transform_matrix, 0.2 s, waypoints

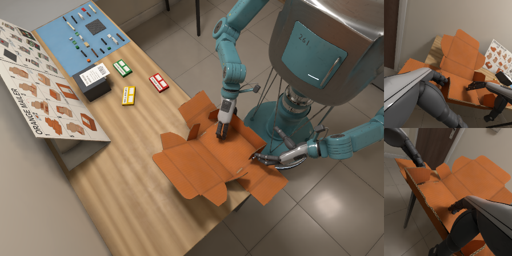R 444 -55 23, -11 9 -99, 93 37 -7, 96, tips 16 -8 123, 21 106 124, 4 106 125. L 409 104 73, 5 -93 -37, -93 -18 32, 96, tips 15 13 123, 21 -107 123, 4 -107 125. Base. Camera 801 225 892, -24 -38 -89, -77 63 -6
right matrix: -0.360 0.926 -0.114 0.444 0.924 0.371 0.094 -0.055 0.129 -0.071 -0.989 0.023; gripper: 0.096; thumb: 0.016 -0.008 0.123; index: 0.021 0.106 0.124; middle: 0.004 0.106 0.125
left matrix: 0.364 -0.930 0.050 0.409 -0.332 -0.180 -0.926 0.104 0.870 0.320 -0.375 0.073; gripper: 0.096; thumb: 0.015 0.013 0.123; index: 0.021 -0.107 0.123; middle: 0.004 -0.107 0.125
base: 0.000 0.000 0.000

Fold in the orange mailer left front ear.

right matrix: -0.348 0.920 -0.178 0.438 0.928 0.366 0.076 -0.059 0.135 -0.138 -0.981 0.008; gripper: 0.085; thumb: 0.016 -0.009 0.123; index: 0.021 0.105 0.124; middle: 0.003 0.096 0.128
left matrix: 0.358 -0.933 0.048 0.410 -0.342 -0.178 -0.922 0.139 0.869 0.314 -0.383 0.079; thumb: 0.015 0.012 0.123; index: 0.021 -0.106 0.124; middle: 0.004 -0.106 0.125
base: 0.001 0.000 0.000
